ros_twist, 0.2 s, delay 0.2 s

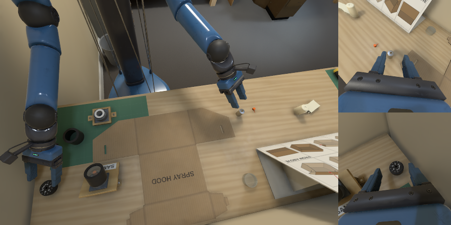R 622 -387 65, 68 -39 -62, -50 -87 0, 74. L 567 373 94, 68 35 -64, 46 -89 0, 45. Base. Camera 732 -11 649, -34 16 -93, 31 95 5

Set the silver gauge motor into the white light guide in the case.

right_twist: {linear: {x: 0.000, y: 0.000, z: 0.000}, angular: {x: 0.00, y: 0.00, z: 0.00}}
right_gripper: {position: 0.074}
left_twist: {linear: {x: 0.002, y: 0.005, z: -0.004}, angular: {x: 0.00, y: 0.00, z: 0.00}}
left_gripper: {position: 0.045}
cmd_vel: {linear: {x: 0.000, y: 0.000}, angular: {z: 0.00}}
